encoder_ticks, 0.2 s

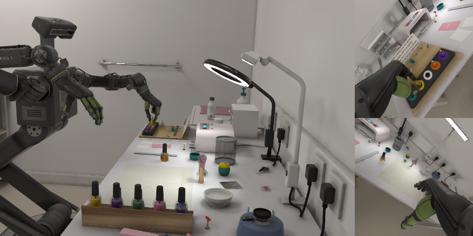R joints 44 120 -33 113 112 -58 6, 342 -477 203, 0 0 -100, 100 0 0, 96, tips 15 -12 123, 21 106 124, 4 106 125, -13 107 122, -28 104 102. L joints 69 68 -64 122 66 -69 35, 456 240 56, 0 1 -100, -94 33 0, 3, tips 16 -34 124, 16 -59 126, 6 -45 63, -10 -42 56, -22 -42 51. Torso joints 238. Base. Camera 741 -1560 455, -9 97 -21, 100 9 3
2554,3417,1670,3335,3324,1386,2113,96,15,-12,123,21,106,124,4,106,125,-13,107,122,-28,104,102,2831,2820,1318,3442,2795,1268,2449,3,16,-34,124,16,-59,126,6,-45,63,-10,-42,56,-22,-42,51,238,0,0,2048

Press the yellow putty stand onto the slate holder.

2554,3417,1670,3335,3324,1387,2113,96,15,-12,123,21,106,124,4,106,125,-13,107,122,-28,104,102,2824,2822,1316,3443,2788,1275,2450,0,18,-52,118,19,-41,119,6,-45,63,-10,-43,56,-21,-42,51,238,0,0,2048
